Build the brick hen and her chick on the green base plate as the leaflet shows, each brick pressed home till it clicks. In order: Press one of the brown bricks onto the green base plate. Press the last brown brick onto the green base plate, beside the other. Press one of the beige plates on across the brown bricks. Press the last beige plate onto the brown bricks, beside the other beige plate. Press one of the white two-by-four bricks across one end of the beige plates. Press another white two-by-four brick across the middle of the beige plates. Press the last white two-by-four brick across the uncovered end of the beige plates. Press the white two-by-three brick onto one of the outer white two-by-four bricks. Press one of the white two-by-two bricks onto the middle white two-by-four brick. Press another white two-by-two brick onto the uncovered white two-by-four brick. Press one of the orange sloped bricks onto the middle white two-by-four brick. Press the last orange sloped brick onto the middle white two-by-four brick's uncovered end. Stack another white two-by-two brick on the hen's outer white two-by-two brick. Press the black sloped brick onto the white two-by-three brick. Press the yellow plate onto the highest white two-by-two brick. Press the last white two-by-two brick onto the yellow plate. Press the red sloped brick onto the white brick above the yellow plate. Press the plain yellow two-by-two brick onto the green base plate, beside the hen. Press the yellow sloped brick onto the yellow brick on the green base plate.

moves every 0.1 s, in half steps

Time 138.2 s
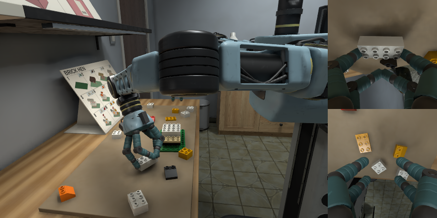C519 R514564475500600500508500600044t519470631i519530631m481530630r481471631e571508527 L488578370534587463571501570056t518534630i519462631m481495623r481504623e509512328

L489520512
L496514508
hold
hold
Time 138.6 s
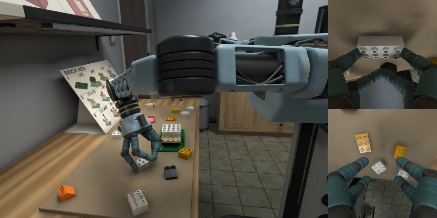C519 R514564475500600500508500600044t519470631i519530631m481530630r481471631e571508527 L486581372534587463572501570056t520533630i519461631m481495624r481504623e508513330

Lt498454478i500565456m500530474r500470475
L502500499498500501500
hold
L502500499
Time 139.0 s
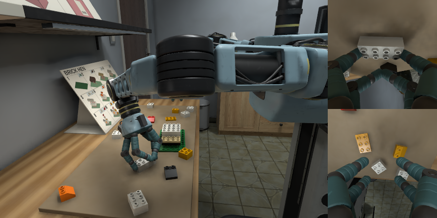C519 R514564475500600500508500600044t519470631i519530631m481530630r481471631e571508527 L486581372533587463572502570056t517533630i519462631m481495624r481504624e508513330

Lt501463486i500555473m500524482r500476482
L502502499t501487498i500522497m500509495r500491495
Lt500501500i500499500m500499500r500501500
Lt500503500i500497500m500497500r500503500
L502500499t500505500i500496500m500496500r500504500
L502498499t501517501i500484500m500469506r500531506
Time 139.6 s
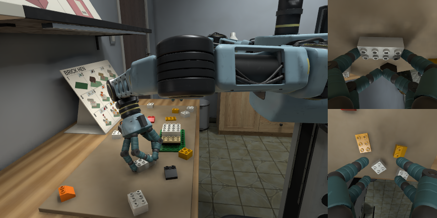C519 R514564475500600500508500600044t519470631i519530631m481530630r481471631e571508527 L486581372533587463572502570063t517537630i519458631m481492624r481508624e508513330

L502492499t501518501i500484500m500466507r500535507
L502476499t501509500i500491499m500468505r500532505
L503458501504500502500t501498500i500501500m500481502r500519502e506474491
L503450501520500516500i500508500m500490500r500510500
